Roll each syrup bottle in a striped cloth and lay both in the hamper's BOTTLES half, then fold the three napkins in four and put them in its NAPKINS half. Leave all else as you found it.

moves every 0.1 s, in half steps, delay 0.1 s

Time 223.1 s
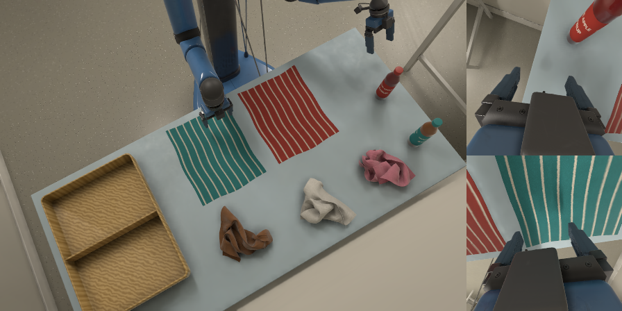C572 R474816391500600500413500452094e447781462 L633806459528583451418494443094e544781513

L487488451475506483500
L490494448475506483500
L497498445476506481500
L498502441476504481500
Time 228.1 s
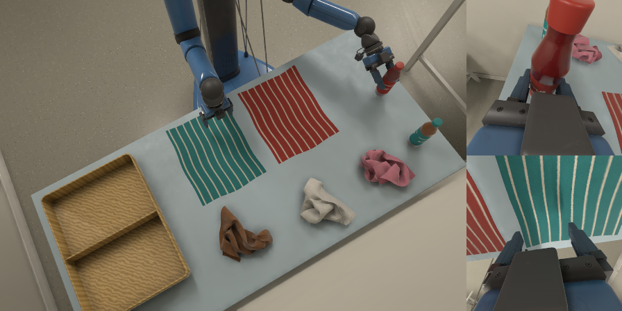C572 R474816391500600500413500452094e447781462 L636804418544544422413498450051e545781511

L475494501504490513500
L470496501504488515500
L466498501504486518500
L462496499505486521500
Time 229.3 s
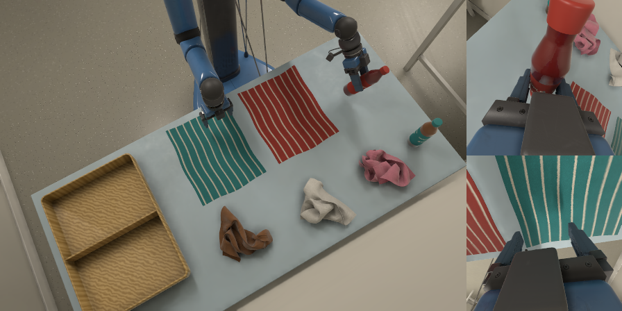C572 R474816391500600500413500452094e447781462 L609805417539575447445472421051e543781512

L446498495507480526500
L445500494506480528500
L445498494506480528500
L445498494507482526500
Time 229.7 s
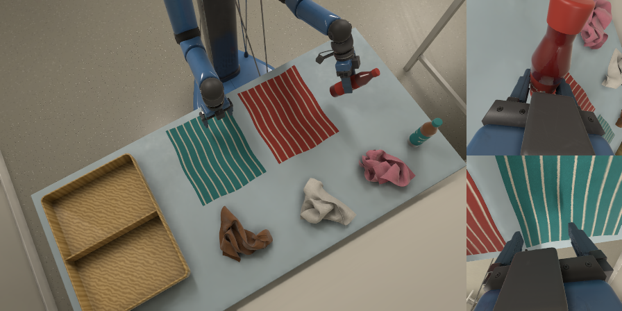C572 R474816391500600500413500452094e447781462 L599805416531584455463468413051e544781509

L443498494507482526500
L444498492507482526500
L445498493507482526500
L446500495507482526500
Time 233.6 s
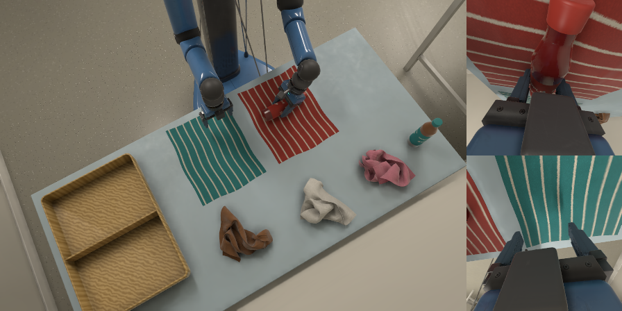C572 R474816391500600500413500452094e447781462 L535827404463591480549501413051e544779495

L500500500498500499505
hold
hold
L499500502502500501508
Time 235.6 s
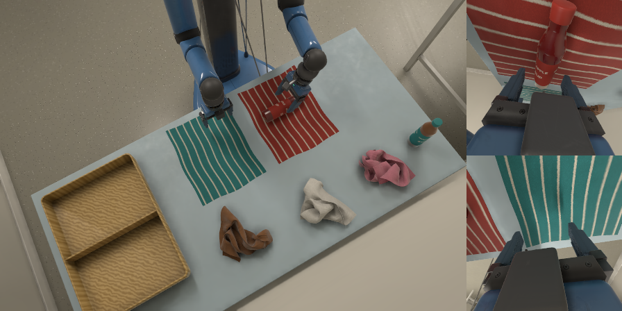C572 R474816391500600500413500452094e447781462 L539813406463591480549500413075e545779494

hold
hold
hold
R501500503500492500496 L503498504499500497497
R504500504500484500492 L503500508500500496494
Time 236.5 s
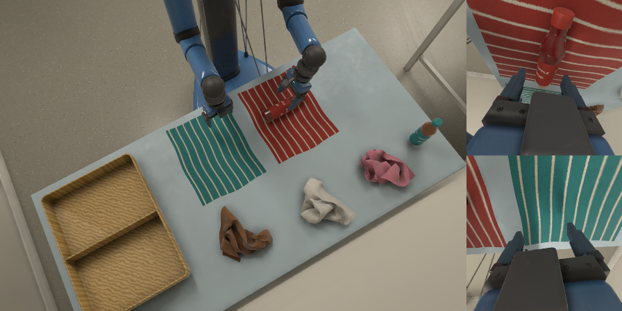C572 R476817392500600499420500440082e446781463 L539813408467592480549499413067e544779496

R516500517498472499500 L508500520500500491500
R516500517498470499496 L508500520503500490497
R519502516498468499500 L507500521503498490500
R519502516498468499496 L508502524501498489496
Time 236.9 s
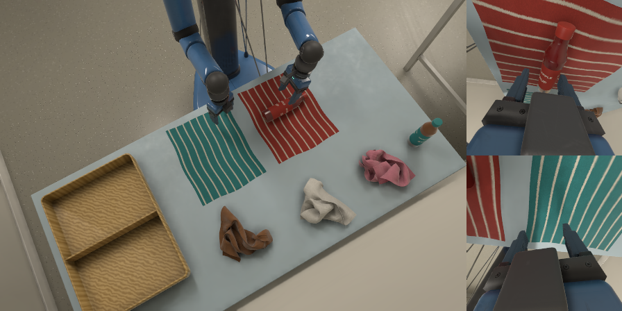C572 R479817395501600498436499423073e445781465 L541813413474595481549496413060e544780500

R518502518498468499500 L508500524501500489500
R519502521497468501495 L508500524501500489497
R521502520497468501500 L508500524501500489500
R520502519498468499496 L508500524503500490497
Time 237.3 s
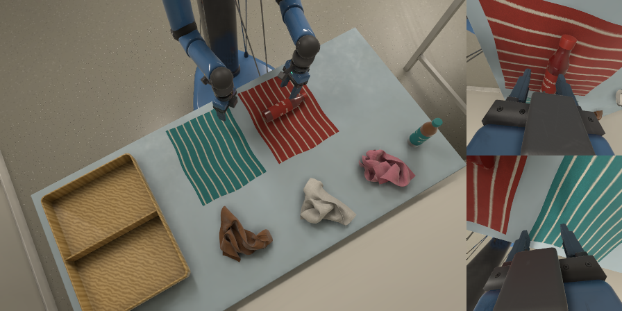C572 R484818399501600496456497410064e443781468 L543813418482597481550493413053e542781504

R518504518500468500500 L508500524503498490500
R520504519500470500496 L508500524503498490500
R521504522500470500500 L506506528504500493500
R523506525502468501496 L504508531507500495495
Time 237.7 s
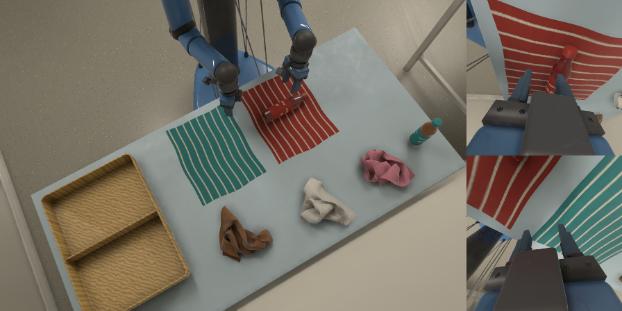C572 R488818403502600496479496402056e442781469 L544814423489598483550490414050e542781509

R526508529502466501500 L504512536509500496500
R528508530502466501496 L504516536509500496500
R529510532501466503500 L503518538509500496500
R529510532501466503496 L504520540510500494496
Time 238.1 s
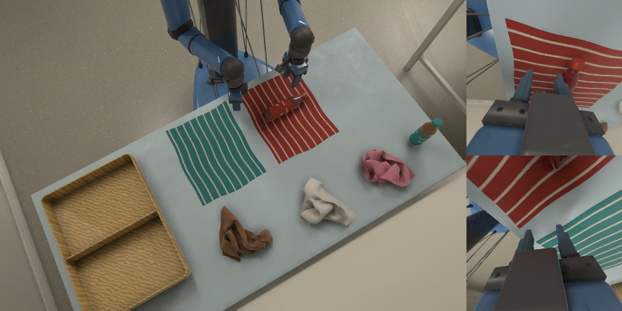C572 R493820410502600497505497400048e440781469 L545816431493599488549493413045e541781513

R527510531502466501500 L505520538507500495500
R526510529502468501496 L503520538507500495497
R524510528504470502500 L503518533509500496500
R521508524504472502496 L503516530508500497500
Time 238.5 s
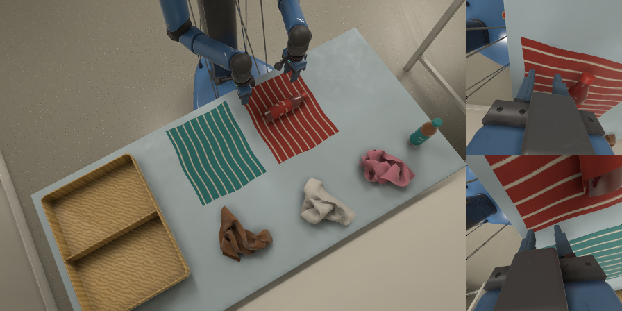C572 R500823417501600499533498406040e439781468 L546821440498600495549497413038e540781521

R518506518502476501500 L502514523506500496500
R513504513500480500500 L503510517504500496500
R505502507 L502504510
L499500502500500500497
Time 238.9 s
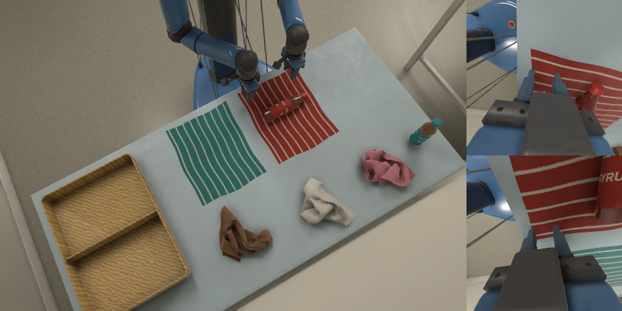C572 R503824421500600500548500412036e440781467 L547824445500600500549500413038e540781523

hold
L500500500
hold
hold
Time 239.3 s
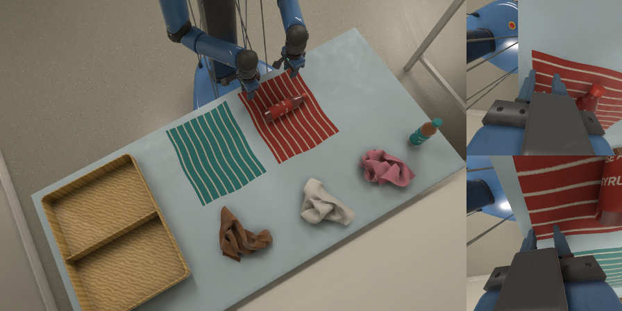C572 R503824421500600500548500412036e439781467 L547824445500600500549500413035e540781523

hold
R500504500500498500500 L500504500
R500508500 L501508498
R500512500 L501512498
R500514500 L501514498
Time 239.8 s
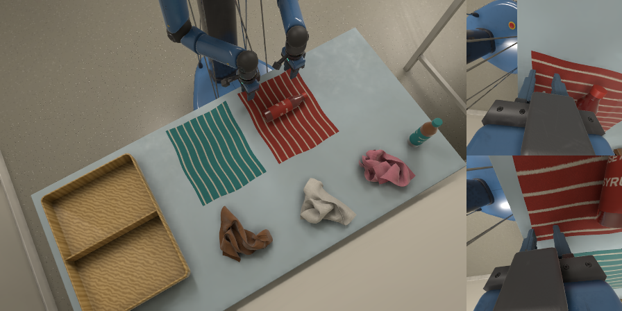C572 R503825421500600500549500413036e439781467 L547825445500600500549500413035e540781523

R501516498 L501516498
R501516498 L501516498
R500512500 L501512498
R500508500 L501510498
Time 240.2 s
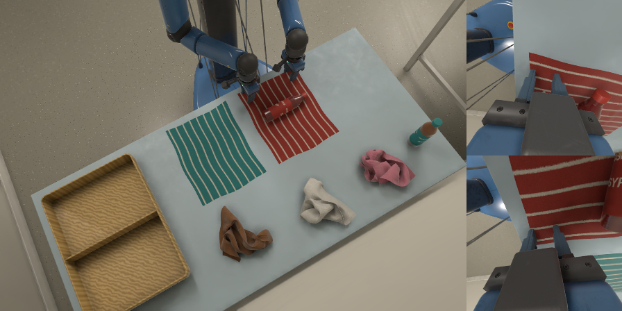C572 R504829421500600500549500413036e439781467 L547829444500600500549500413035e540781523

R500504500
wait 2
R500504500500500500490 L500504500500500500492
R500504500500500500490
R500504500500500500490
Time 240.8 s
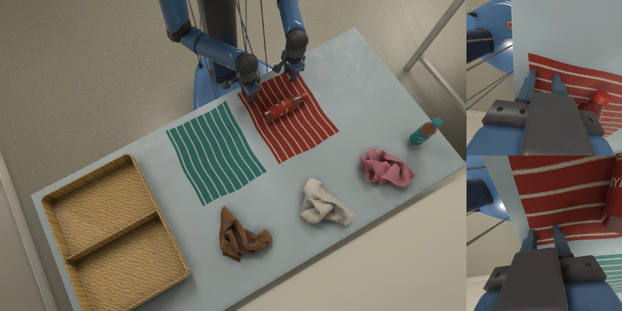C572 R504829421500600500549500413036e439781467 L547829444500600500549500413035e540781523

hold
R501504498500500500504
hold
R500504500500500500490 L501504498500500500495
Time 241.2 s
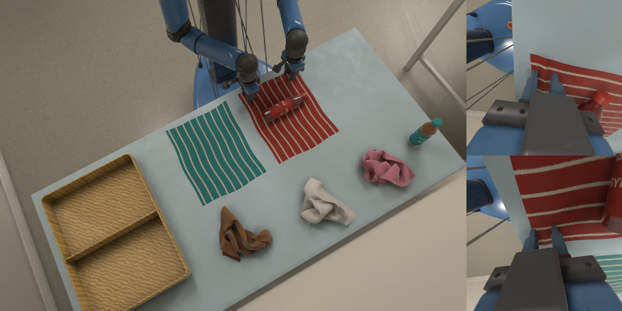C572 R504829421500600500549500413030e439781467 L547829444500600500549500413027e540781523

R502504496500500500490 L502504496
R503504495500500500490 L503504495500500500493
R503504495500500500490 L504502493
R503504495500500500490 L505502494500500500494
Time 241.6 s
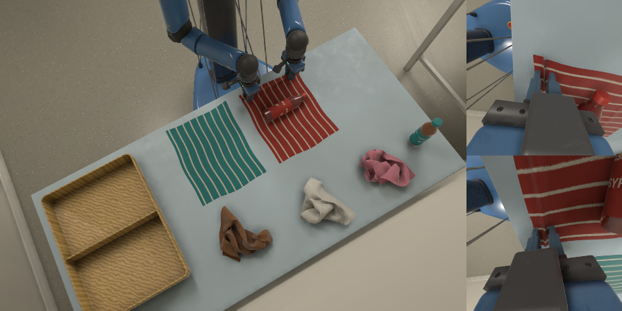C572 R504829420500600500549500413021e440781467 L547829444500600500549500413016e540781522

R504504493500500500490 L504502496
R503504495500500500493 L503502495500500500497
R503504495 L503502495
R503504495 L503502495500500500495
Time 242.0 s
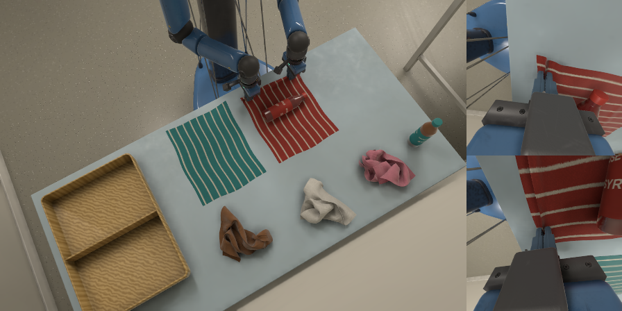C572 R505829419500600500549500413005e441781466 L548829442500600500549500413005e540781521

R503504495 L503502495
R503504495 L503502495
R504504493 L503502495
L503502495
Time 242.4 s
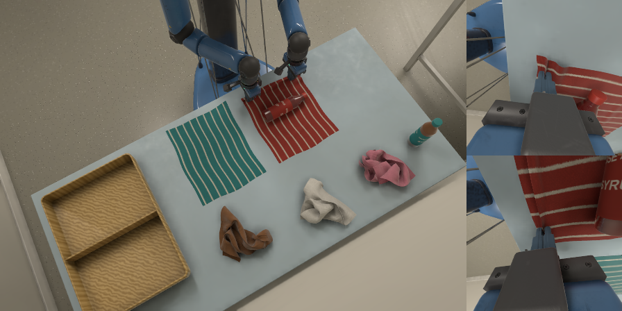C572 R505829418500600500549500413005e442781465 L549829442500600500549500413001e540781520

hold
hold
hold
R502494496498500499500 L501494498
R503486495 L501484498498500499500
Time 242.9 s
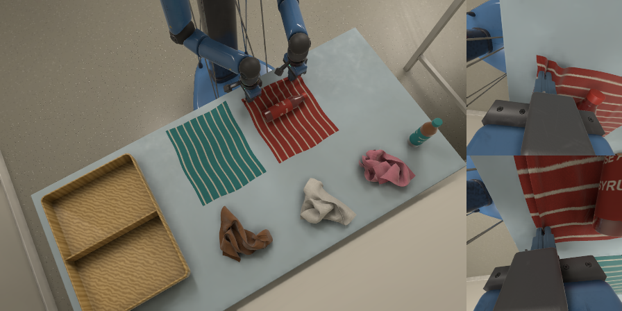C572 R505829418500600500549500413005e442781465 L549829441500600500549500413001e540781520

R503478495498500499495 L501476498
R503472495496500498500 L500472500496500498500
R504468493495500497500 L502468496495500497500
R504468491493500496500 L504468493494500495500
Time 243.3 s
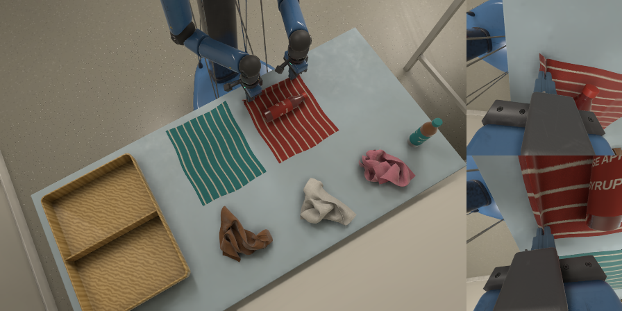C572 R506825416501600499549498413004e443781465 L549825441500600498549498413001e540781520

R505470489489500495500 L505470489490500493500
R506470487489500495500 L506470487489500495500
R509468482489500495500 L511468483487500494500
R513466478487500494500 L514466476487500494500
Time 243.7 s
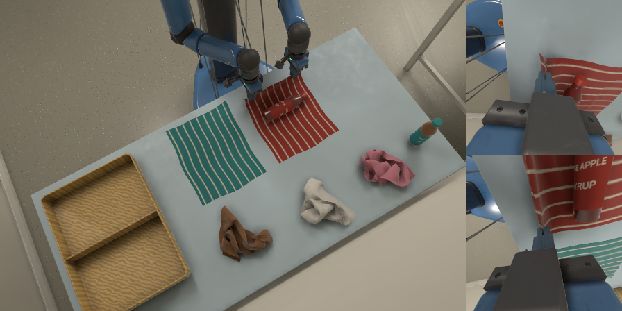C572 R507818414505600492549490413002e443781465 L550818439504600492549491413001e541781520

R513470478487502494500 L513468475487500494500
R513474479489500495500 L511474479490500493500
R507486486493500496500 L508486488494500495500
hold
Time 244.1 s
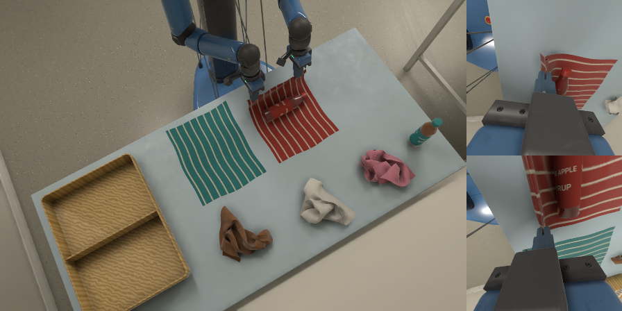C572 R510811409509598483548481414002e444781464 L553811434509598483548481414001e541781518

R500500500
hold
hold
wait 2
L498502499
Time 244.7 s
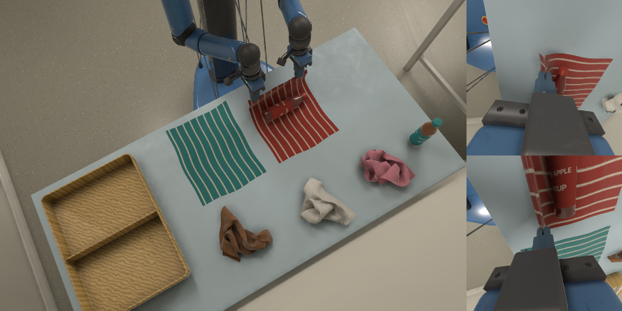C572 R510811409510598482548480415002e444781464 L554811433510598482548479415001e541781518

hold
L500500500
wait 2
R505492489 L505494489
R513486478 L513486478
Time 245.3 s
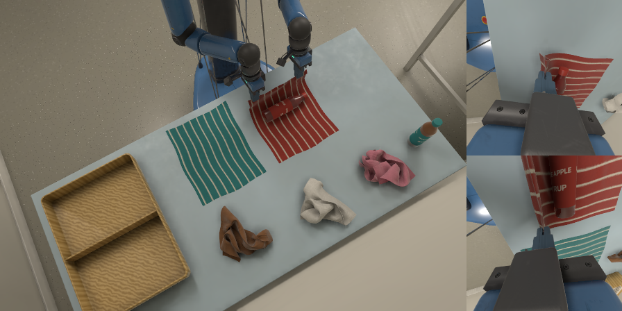C572 R510811409510598482548480415002e445781463 L554811433510598482548479415001e541781517

R519484467 L519484467
R520486461 L522486462
R519494462502500501500 L522494462504500502500
R519502467505500503500 L520500465505500503500
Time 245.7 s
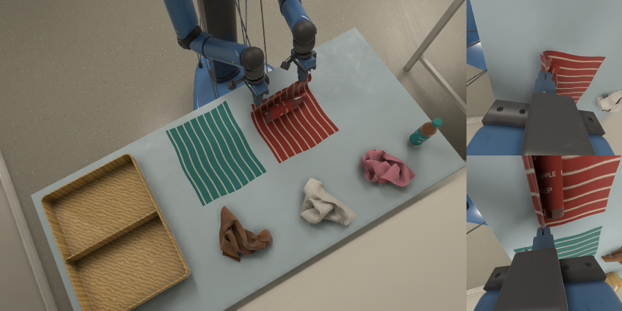C572 R514808402510598482548480415002e451781459 L557808427510598482548480415001e542781510

R518506469507500504500 L518504469507500504500
R517508471509500504500 L517508471509500504500
R513510473513500506500 L513512473510500507500
R513514475514500507500 L512514477513500509500
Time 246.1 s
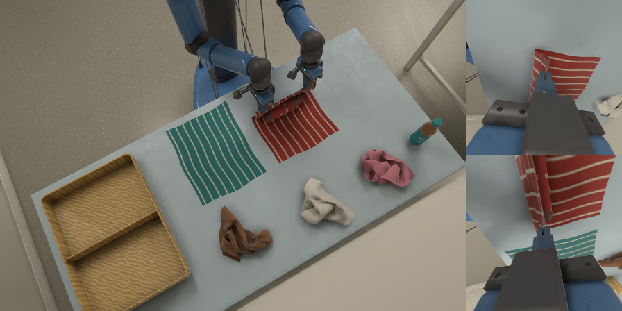C572 R518809395507599488548486414002e458780452 L561809419507599488548486414001e544780500

R513514479513500509500 L513514479516500508500
R512514481513500509500 L510514480516500508500
R509512482514500507500 L509512482513500506500
R508512484513500506500 L508510484511500505500
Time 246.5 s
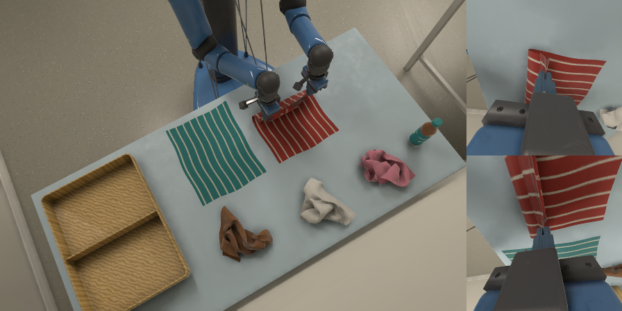C572 R521813390500600500549500413002e467777442 L564813414500600501549501413001e547777487

R509510487511500505500 L507510486510500507500
R508508488509500504500 L508510488510500507500
R505508489509500504500 L507508490509500504500
R504506491507500504500 L504506491505500503500
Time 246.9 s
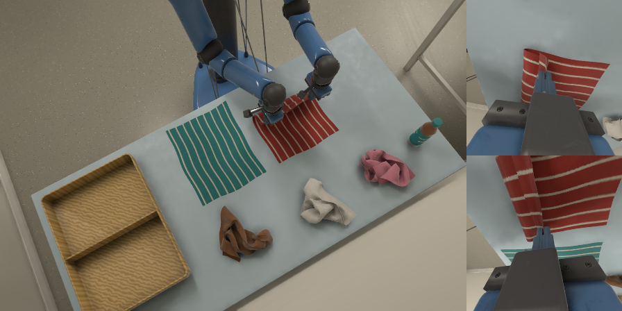C572 R523815387496600507549508413002e470775438 L566815411495600507549509413001e549775482

L503504495
hold
L500498500500500500500
hold
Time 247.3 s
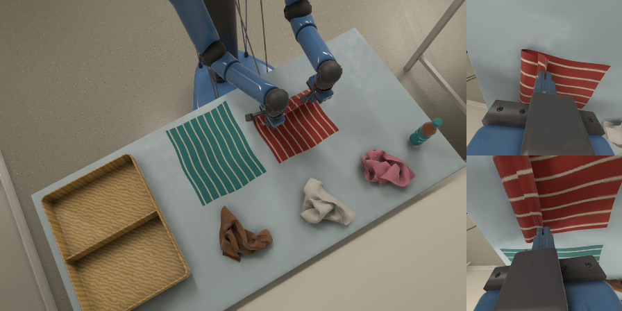C572 R523816386494599510549512413002e472774436 L567816410494599510549511413001e550774480

R500500500
hold
R501502498
R501502498 L501502498
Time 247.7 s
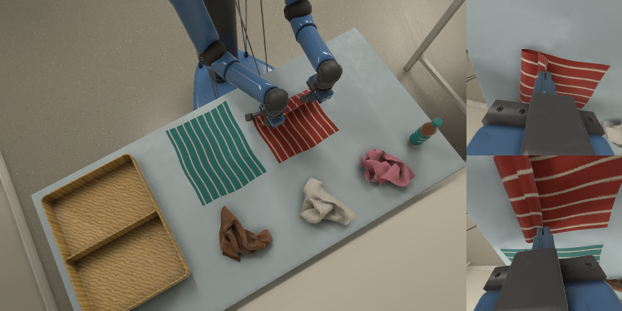C572 R523816386494599510549512413002e472774436 L567816410494599510549512413001e550774480

R502504496 L502506496
R503508495 L503508495
R504510493498500499500 L504508493498500499500
R504508493 L504508493
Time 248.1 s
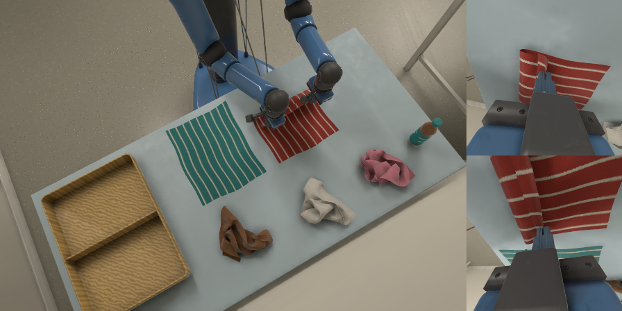C572 R524817385494599510549512413002e472773435 L567817409494599510549512413001e550774479

R502506496498500499510 L502506496498500499510
R501502498 L501502498
hold
R500500500 L500500500
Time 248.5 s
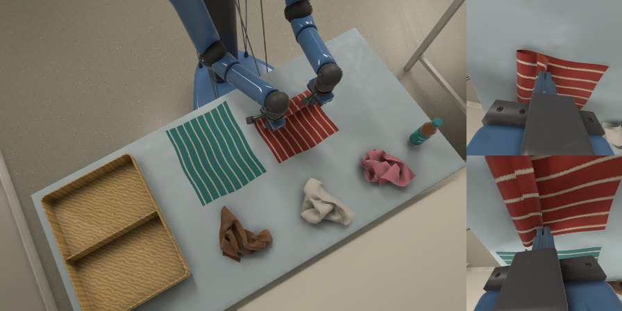C572 R524818384495599509549510413003e472773435 L568818408495599509549510413003e550774479

hold
hold
R500500500500500500512 L500500500500500500512
hold
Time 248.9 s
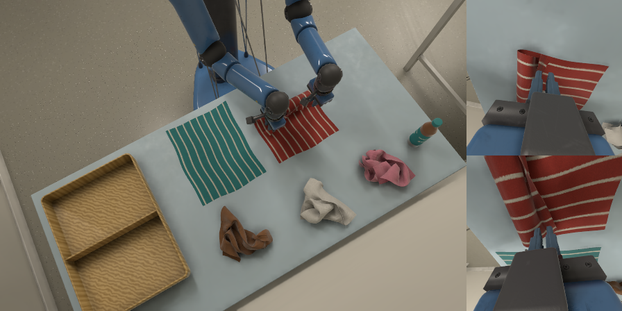C572 R524818384495599509549510413012e472773435 L568818408495599509549510413011e550774479

hold
hold
R502498496 L501498498
R504498493498500499500 L503498495498500499500
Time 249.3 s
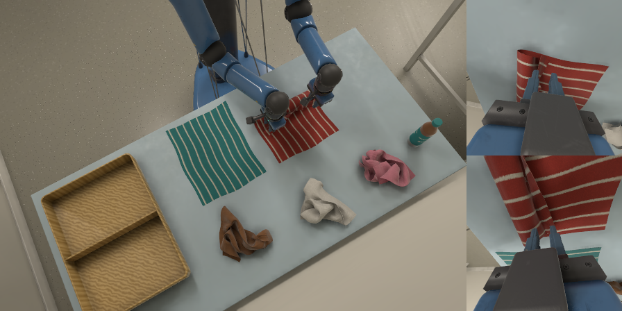C572 R524818384495599509549510413024e473773435 L568818408495599509549510413023e550774479

R504498493496500498500 L504498491496500498500
R504496491495500497500 L504496491496500498500
R503490490495500497500 L507490495495500497500
R498482490491500496500 L513484500492500494500
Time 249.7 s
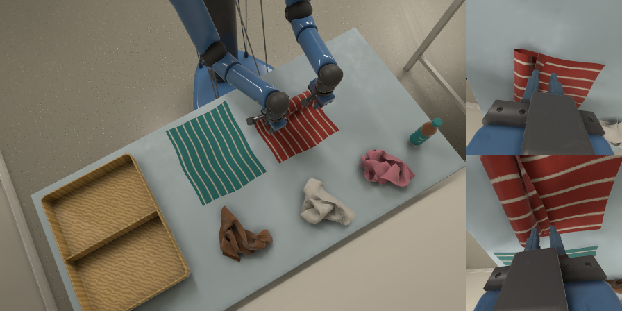C572 R525818382496600507549508413024e473773435 L568818406496600507549508413023e551773478

R494476490489500495500 L519478503490500493500
R491472491487500494500 L522470505487500494500
R492472489487500494500 L521470506487500494500
R492476489489500495500 L519476507489500495500
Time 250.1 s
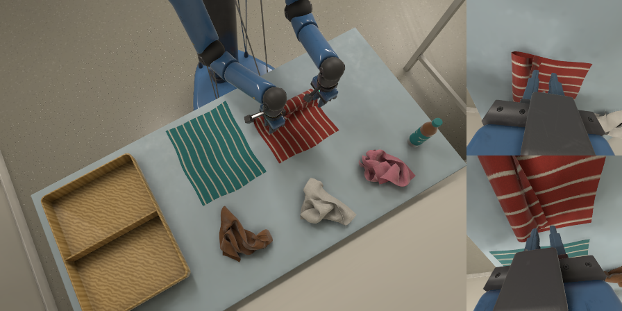C572 R524812379501600498549498413024e470775437 L573812407501600498549498413023e551775482

R495484493493500496500 L513484505493500496500
L506494501
hold
hold
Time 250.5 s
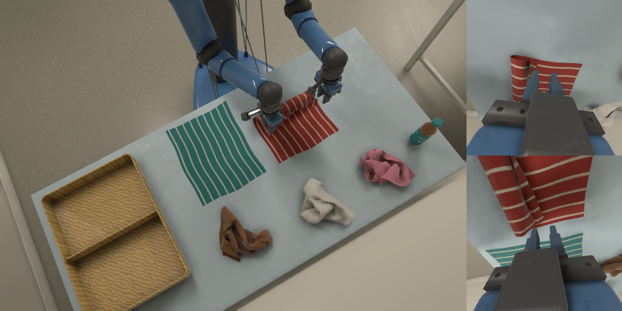C572 R523810378503600494549493413024e469775438 L575810407503600494549493413023e551775484

hold
R500500504501508498503 L504500502499506497504
R502500510499516497506 L507498504498514495507
R502500514499520497500 L509498504498518495500
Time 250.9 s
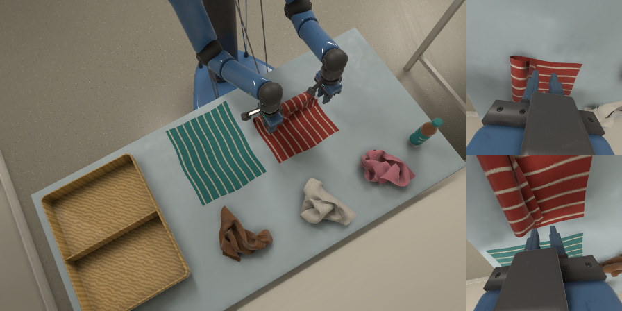C572 R523810379504600494545493411024e469775438 L576810408504600493546492411023e550776484

R503500517500522496510 L512500504498520495511
R504502520500524496500 L513500505497522492500
R503502521500526496503 L517498506497524492504
R502502523498528495500 L519496507497526492500
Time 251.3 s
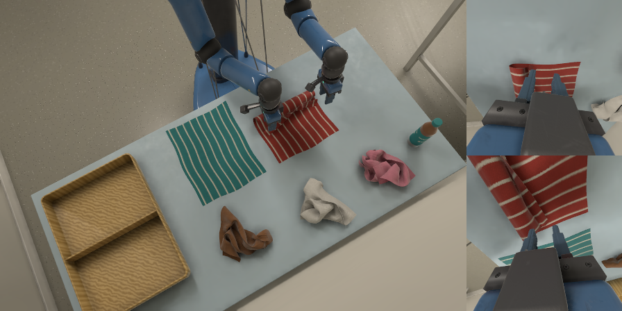C572 R524810382505600493531491405034e468776440 L578810408507599491533489406034e550776486

R503502526498528495503 L519498507497528492503
R504502527500530496500 L519498507496528491500
R506502528501532494503 L521498508496530491504
R505502530499532493500 L522498509498530490500
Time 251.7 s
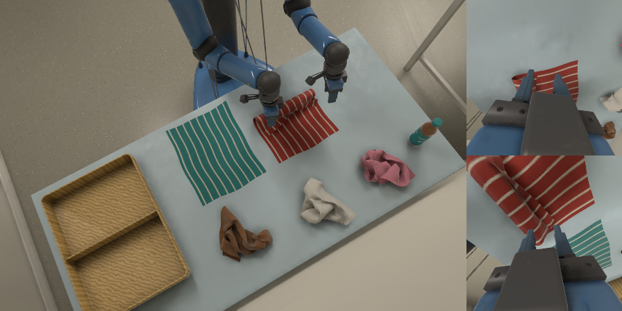C572 R525811388507599490506490401043e464778446 L583809410512598486509485402045e550777490

R505502530498532495503 L522498509498530490504
R505502530498532495500 L521498506496530491500
R506502528499534493503 L523498507496530491503
R506504528501534494500 L522498509496530489500
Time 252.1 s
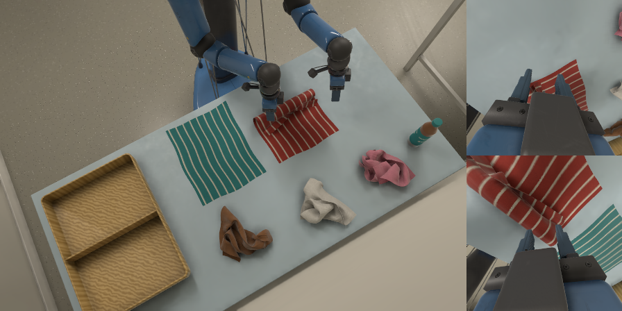C572 R526811394509599487484489402046e462779449 L587809412514597481487483402049e550778492

R507504526501534494503 L521498508496530489504
R507502526498532495500 L521496506496530491500
R506502523498532495503 L521496506497530492503
R507504521499532493500 L519498507497528492500
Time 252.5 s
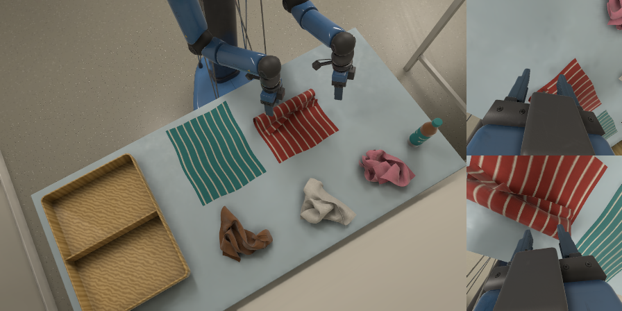C572 R527812400510598484459490410052e460780453 L592808413516595475464482409056e550779496

R506504519501530494503 L517498506497526492505
R508504515503530495500 L521496504496522489500
R512504513503530495503 L521496502497520487505
R513504513503530495500 L520496501496518487500
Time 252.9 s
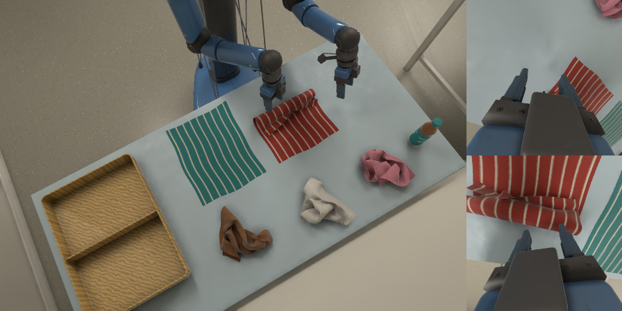C572 R529813404510598482438492422058e458780454 L596808414517594469445483418064e550779498

R513506513503532495500 L521496499495518488505
R512506513503530495500 L521496499496518489500
R510506512503528495505 L519496498496518489505
R507508508503524495500 L519496498496518489500
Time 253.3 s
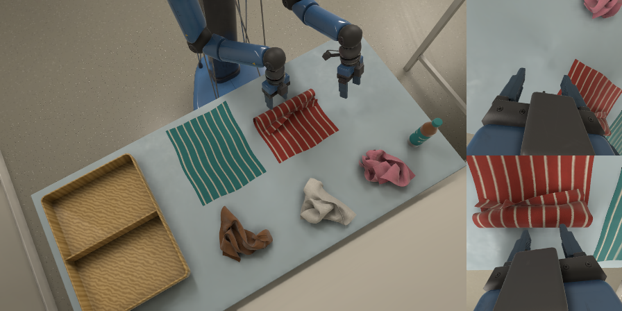C572 R532814407510598482421497439061e459780455 L601807414521591464433487427074e549780500

R506508505503520495500 L519496498496518487507
R504510502 L517496497496516487500
R503512499500504500500 L517494497494516486507
R501510498 L514494498493514487500
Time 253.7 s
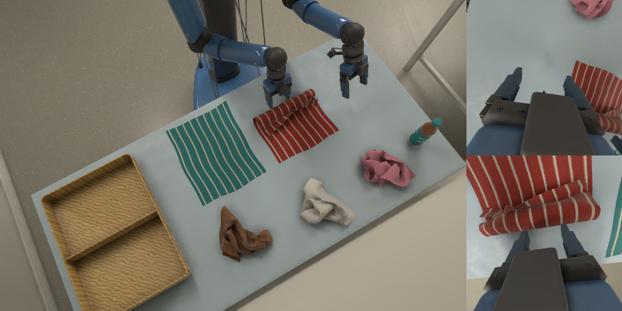C572 R533816408510598482413500451066e459780455 L605806414524588458422491438086e549780502

R501508498 L512496499494512490500
hold
L500498500499502497500
R500500500
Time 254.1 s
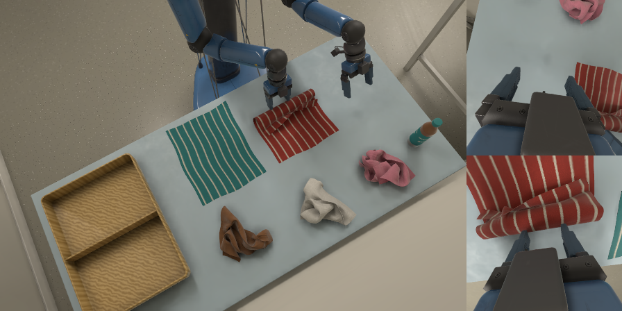C572 R533818407510598482413500452066e459780455 L608806414526584452417495445093e548780504

hold
R501500498
R504498493
R506496487
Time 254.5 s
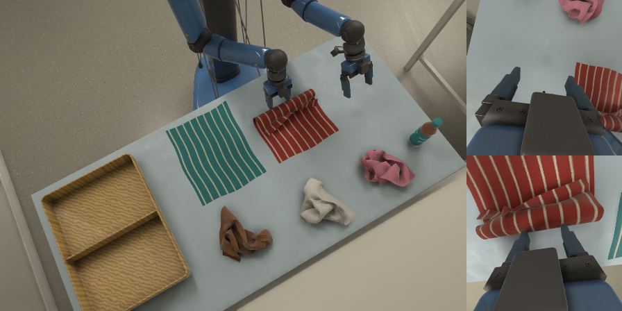C572 R534818407510598482413500451066e459780455 L607805414527584452417495445093e548780504

R509496482
R513496479
R513496478
R513498475
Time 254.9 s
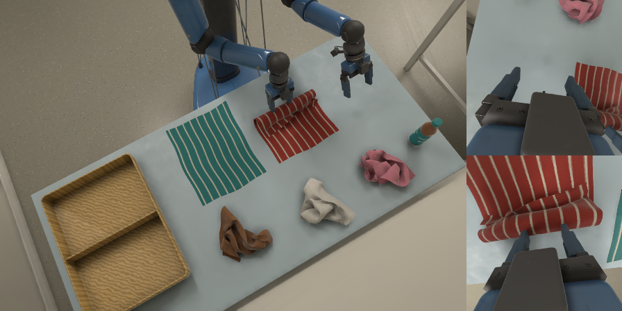C572 R536817404510598482413500451066e462779453 L607805414527584452417495445093e548780504

R514496471
R517496471
R517494471
R515496470
